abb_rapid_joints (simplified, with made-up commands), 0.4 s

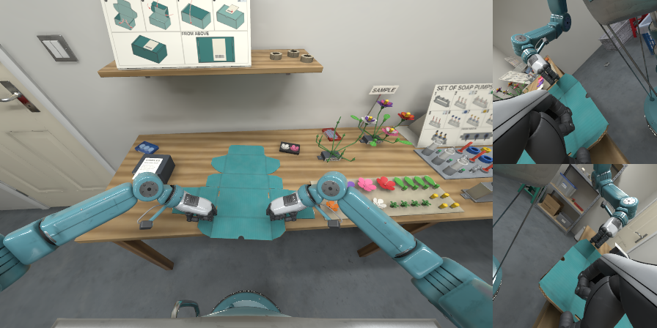R joints 27 34 -37 108 71 -73 -50, 379 -102 45, 1 10 -100, 1 100 10, 9, tips 17 15 107, 20 35 72, 6 44 74. L joints 41 50 -58 109 85 -56 -50, 377 133 45, 1 -10 -99, -1 99 -10, 10, tips 17 -15 107, 20 -35 72, 6 -43 74. Torso joints 311. Base. Head 0 48. Camera 145 0 585, 67 0 -74, 0 -100 0
T_ROB_R: MoveAbsJ [26.6,33.8,-36.5,108.5,71.1,-73.2,-49.8], v10, fine, tool0;
T_ROB_R: g_MoveTo 9.4;
T_ROB_R: Set_thumb [17.0,15.2,107.1];
T_ROB_R: Set_index [20.2,35.5,72.3];
T_ROB_R: Set_middle [6.1,43.6,74.1];
T_ROB_L: MoveAbsJ [40.5,49.6,-57.6,109.1,84.8,-55.5,-50.0], v10, fine, tool0;
T_ROB_L: g_MoveTo 9.6;
T_ROB_L: Set_thumb [17.2,-14.8,107.2];
T_ROB_L: Set_index [19.6,-35.3,72.1];
T_ROB_L: Set_middle [6.1,-43.5,74.3];
Set_torso [311.2];
Set_base [0.0,0.0,0.0];
Set_head [0.0,47.9];

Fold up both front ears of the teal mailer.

T_ROB_R: MoveAbsJ [24.7,29.8,-37.2,113.3,59.0,-70.1,-33.4], v100, fine, tool0;
T_ROB_R: g_MoveTo 7.3;
T_ROB_R: Set_thumb [16.2,17.3,106.5];
T_ROB_R: Set_index [20.4,35.3,72.8];
T_ROB_R: Set_middle [6.1,43.2,74.1];
T_ROB_L: MoveAbsJ [39.0,47.1,-57.8,114.9,69.2,-51.3,-27.3], v100, fine, tool0;
T_ROB_L: g_MoveTo 7.8;
T_ROB_L: Set_thumb [15.9,-17.2,106.9];
T_ROB_L: Set_index [19.2,-35.0,72.1];
T_ROB_L: Set_middle [6.1,-43.5,74.4];
Set_base [0.0,0.1,0.0];
Set_head [0.0,47.8];
